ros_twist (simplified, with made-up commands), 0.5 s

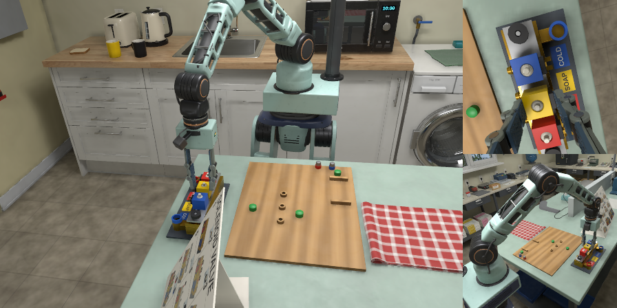R 575 -186 103, 1 0 -100, 8 -100 0, 42. Base. Camera 1386 148 709, -82 -25 -51, -26 96 -5

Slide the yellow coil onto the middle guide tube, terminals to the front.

twist: {linear: {x: 0.001, y: 0.000, z: -0.004}, angular: {x: 0.00, y: 0.00, z: 0.00}}
gripper: {position: 0.057}
cmd_vel: {linear: {x: 0.000, y: 0.000}, angular: {z: 0.000}}
